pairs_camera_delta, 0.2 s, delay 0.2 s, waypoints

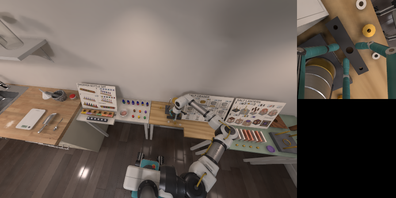R 272 192 1071, 1 57 82, -92 32 -21, 38, tips 0 -26 200, 25 14 200, -19 10 200. Base. Camera 1877, 0 -57 -82

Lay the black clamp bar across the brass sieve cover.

position x=+0 y=+0 z=+0 rotation rx=+0.3 ry=+0.1 rz=+0.0 grip=-24 thumb thumb_x=+0 thumb_y=+11 thumb_z=-3 index index_x=-16 index_y=-9 index_z=-5 middle middle_x=+14 middle_y=-7 middle_z=-6 | base forward=+0 left=+0 turn_left=+0.0
